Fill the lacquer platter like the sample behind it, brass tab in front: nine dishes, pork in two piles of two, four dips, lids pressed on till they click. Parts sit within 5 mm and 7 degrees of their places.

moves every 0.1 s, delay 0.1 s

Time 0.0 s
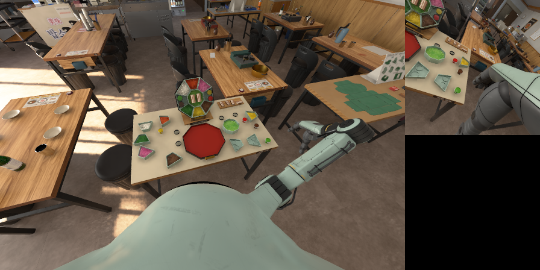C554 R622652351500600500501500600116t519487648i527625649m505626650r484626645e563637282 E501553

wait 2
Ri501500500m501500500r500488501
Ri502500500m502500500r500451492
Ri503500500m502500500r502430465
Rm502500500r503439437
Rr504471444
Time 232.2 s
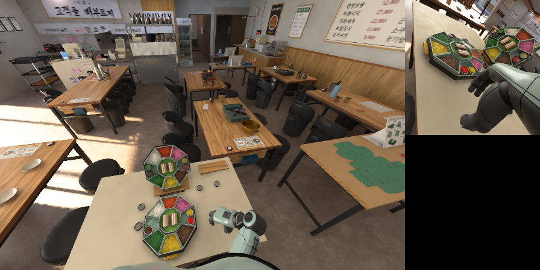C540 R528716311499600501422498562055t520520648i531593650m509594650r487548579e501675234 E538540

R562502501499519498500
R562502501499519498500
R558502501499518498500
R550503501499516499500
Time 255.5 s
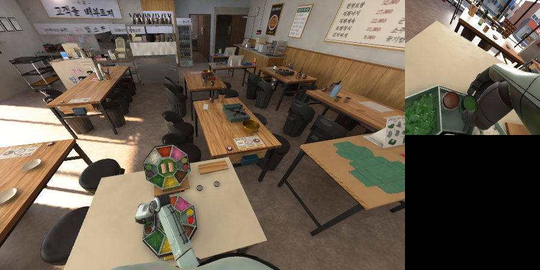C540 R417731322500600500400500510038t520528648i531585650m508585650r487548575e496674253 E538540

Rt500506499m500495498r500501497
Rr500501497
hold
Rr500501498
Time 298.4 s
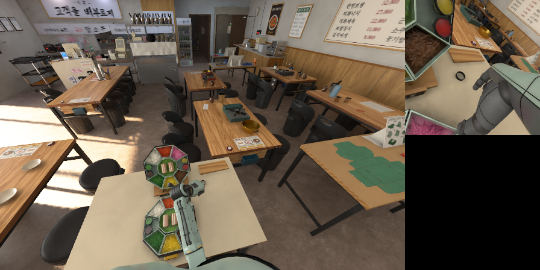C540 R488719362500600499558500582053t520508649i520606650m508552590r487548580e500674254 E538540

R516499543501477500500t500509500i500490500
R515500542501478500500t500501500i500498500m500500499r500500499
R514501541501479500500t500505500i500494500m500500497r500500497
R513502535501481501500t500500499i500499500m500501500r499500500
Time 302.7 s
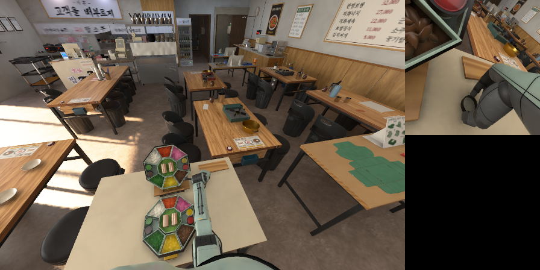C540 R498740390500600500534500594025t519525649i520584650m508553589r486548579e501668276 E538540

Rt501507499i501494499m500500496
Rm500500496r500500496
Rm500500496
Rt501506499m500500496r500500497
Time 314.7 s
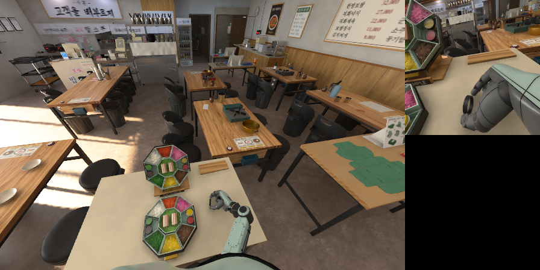C540 R513738353430571506508501600037t519517649i520594650m508552584r486549575e512675249 E538540

Ri500501500r500500503
Rr500500502
hold
hold
R498499500500500492500t499500500
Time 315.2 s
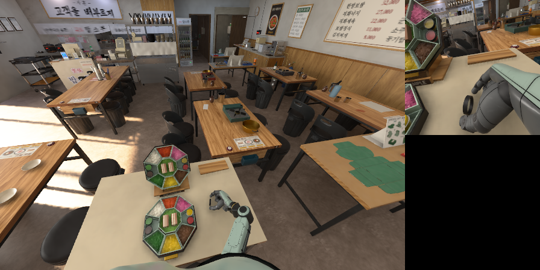C540 R513738353430571506508501600039t520517649i520596650m508552589r486549579e512675249 E538540

R496497500499500483500m499500501
R495495500498500480500
R495496500498500480500
R495498500499500479500
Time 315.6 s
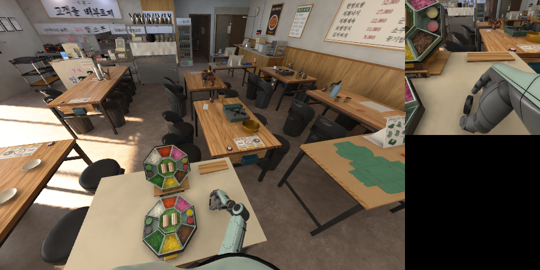C540 R513737353449586504509501600039t519517649i520596650m508552590r486549579e508675243 E538540

R495499501499500479500
R495498501498500480500
R495498500498500480500
R495499500499500480500
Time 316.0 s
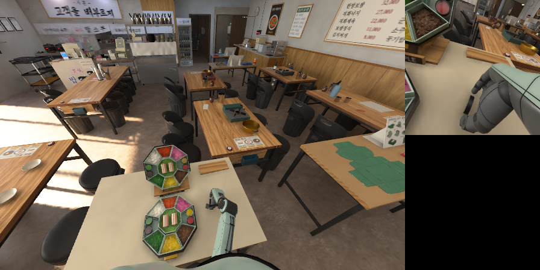C540 R512737353478597501509501600039t519517649i520596650m507552590r486549579e505675238 E538540

R495500500499500479500
R495500501498499479500
R495500501498499480500
R495501501498500480500
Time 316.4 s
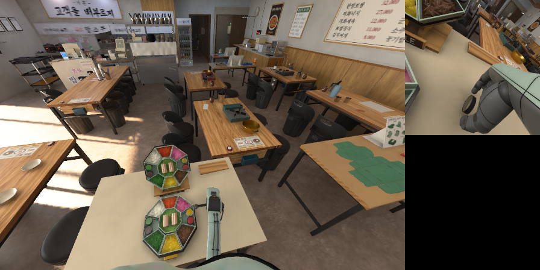C540 R511737353513599499508500600039t519517649i520596650m507552590r486549579e506675237 E538540

R495501500498500479500
R495501500498500479500
R496502500498500480500
R496502501498500480500
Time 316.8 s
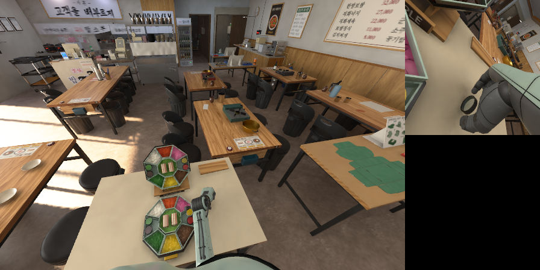C540 R510737353539592496509500600039t519517649i520596650m507552590r486549579e505675241 E538540

R496502501498500480500
R496503500498499479500
R496503500498499481500
R497502500499500488500
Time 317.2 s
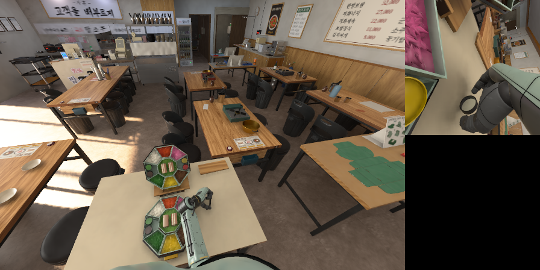C540 R510738353566575494508500600039t519517649i520596650m507552590r486549579e502675247 E538540

R499501501t500501500i500498500
R501501500t500505500i500495500
Rt500508500i500492500
Rt500511500i500490500
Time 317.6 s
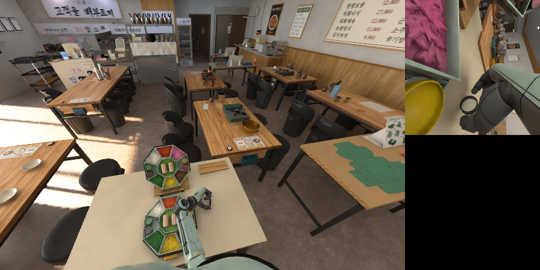C540 R510738353571571494509500600035t519519649i520593650m507552590r486549579e501675249 E538540

Rt500511500i500489500
Rt500504500i500494500
Rt500498500i500497499
Rt501502499i501493498m500500498r500500498
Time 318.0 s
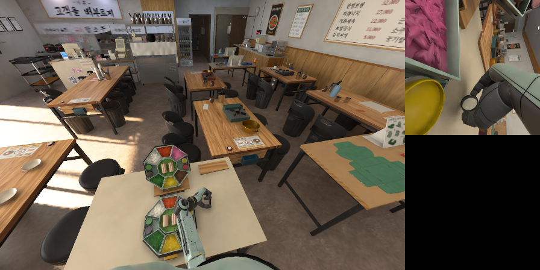C540 R510738353570571494509500600024t519527649i520586651m507552590r486549579e502675249 E538540

Rt501504499i501494499m501500496r500500496
Rt501507499
Rm500500496r500500497
Rt500506499m500500496r500500497
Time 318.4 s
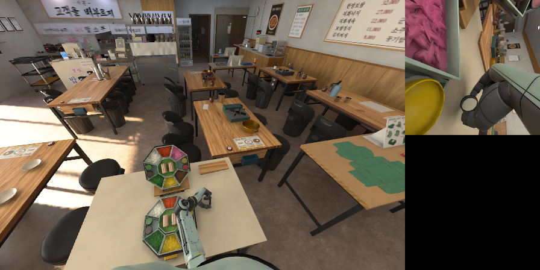C540 R510738353570571494509500600024t520526649i520584650m508552586r486549576e501675249 E538540

Ri500495499m500500496r500501497
hold
R500497500t500505499m500501497r500501498
R500493500
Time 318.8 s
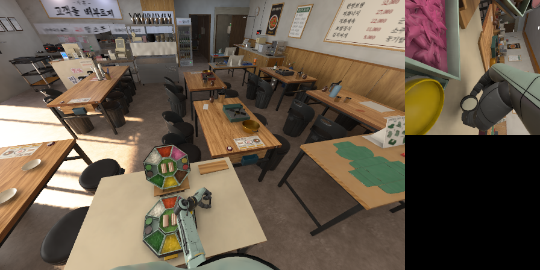C540 R510738353570571494509500600024t520526648i520584650m508553581r486550572e501675248 E538540

R500491500
R500491500500500502500
R502492500501500509500
R504495499501500516500
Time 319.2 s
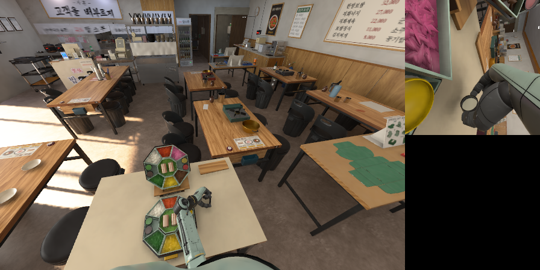C540 R509734353568573494508500600024t519526648i520584650m508553580r486550571e503675246 E538540

R504497499501500519500
R504498500502500520500
R504499500502500521500
R504500499502500521500
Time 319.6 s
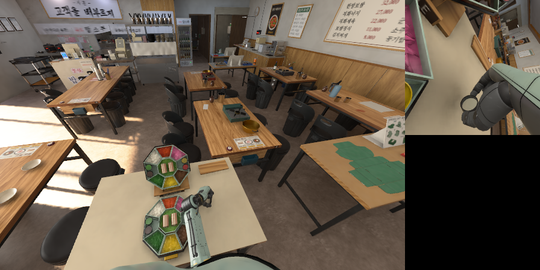C540 R510734353544590496508501600024t519526648i520584650m508553580r486550571e505675241 E538540

R504500499502500520500
R505500500502501520500
R505500500502501520500
R505501499502500520500
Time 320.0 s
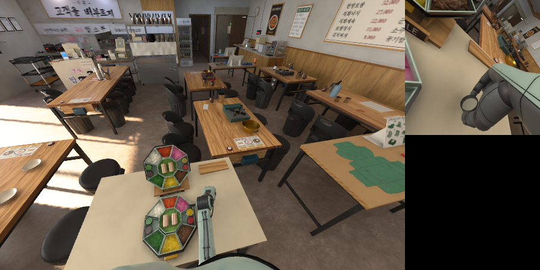C540 R511734353514599498509501600024t519526648i520584650m508553580r486550571e506675237 E538540

R505501499502500521500
R505502500502500521500
R504502500502500520500
R504503500502500520500
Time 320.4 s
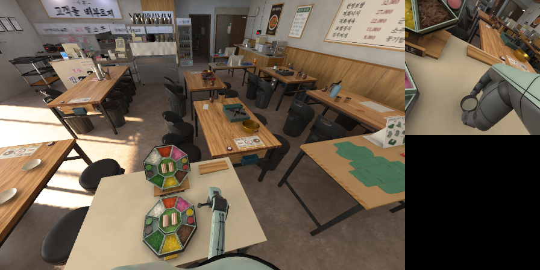C540 R511735353479598502508500600024t519526648i520584650m508553580r486550571e505675238 E538540

R504503500502500521500
R504503499501501521500
R504503500501501520500
R504504500502500520500
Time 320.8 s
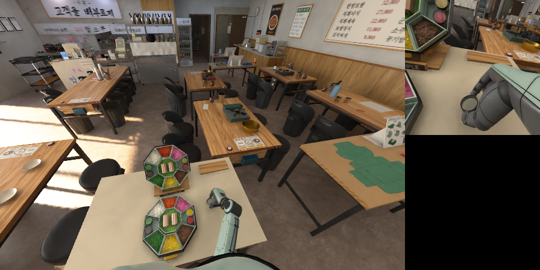C540 R512736353450587504509500600024t519526648i520584650m508553580r486550571e507675243 E538540

R504504499502500521500
R504504500502500519500
R503507500501500511500
R501510500500500504500
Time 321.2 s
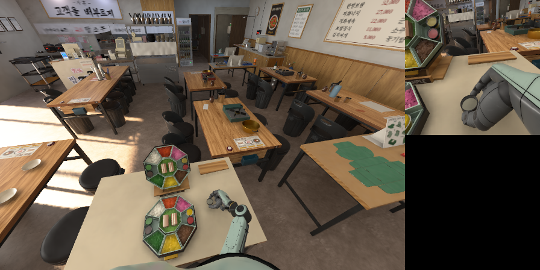C540 R512737353430571506509500600024t519526648i520584650m508553580r486550571e512675249 E538540

R499510500
R499507499
R500505499
R500503500t500504499i501496499
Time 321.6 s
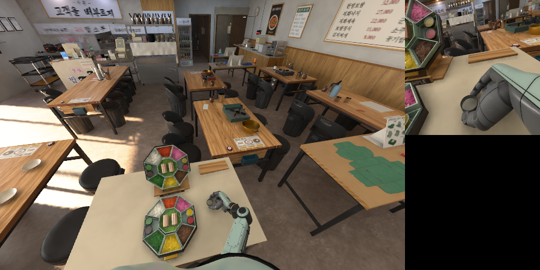C540 R512741353429570506508500600024t519526648i520584650m508553580r486550571e512674250 E538540

Rt500501500i500499500
Rt499500500i500501500
Rt500499500
Ri500501500
